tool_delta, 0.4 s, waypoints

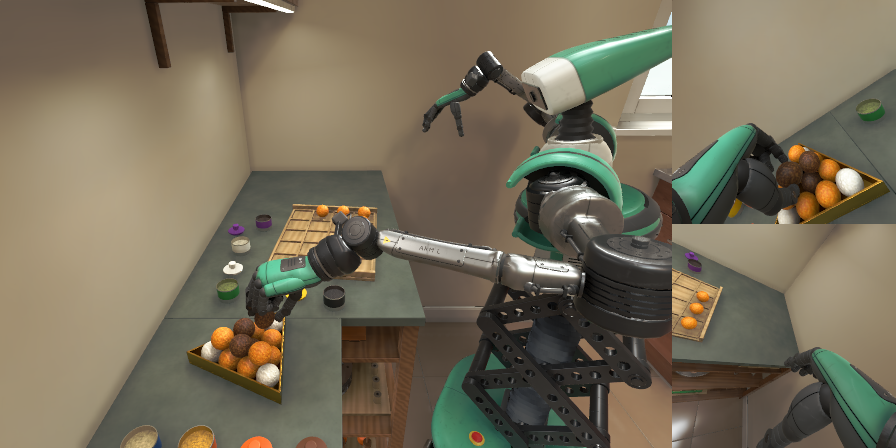R 342 294 1175, 0 100 0, -84 0 54, 96, tips 15 -12 123, 21 106 124, 4 106 125, -13 107 122, -28 104 102. L -125 433 485, -35 94 -3, 93 35 9, 19, tips 15 -22 124, 15 -69 126, 7 -44 69, -10 -40 61, -21 -40 56. Camera 544, 0 47 88, 100 1 0

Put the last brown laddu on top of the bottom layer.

R500500500 L501504521500500500485t500496499i500504499m500500500r500500500l500500500
